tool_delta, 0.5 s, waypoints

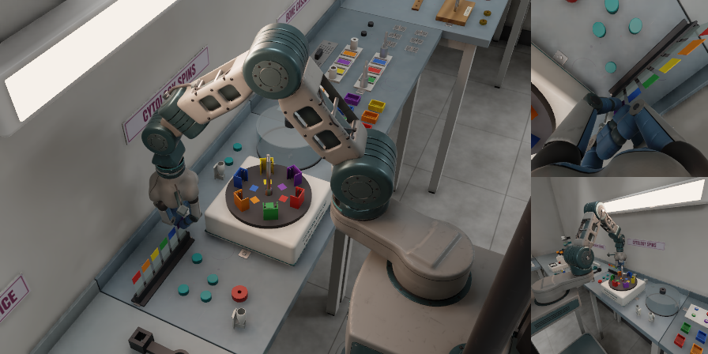R -201 977 871, 0 100 0, -89 0 45, 0, tips 0 -8 156, -23 0 97, 0 8 155, 15 0 128. Base. Camera 1055, -1 69 72, 100 1 0

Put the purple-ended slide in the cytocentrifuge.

R498492445t500504498i499500501m500492495r503500497 B500500500
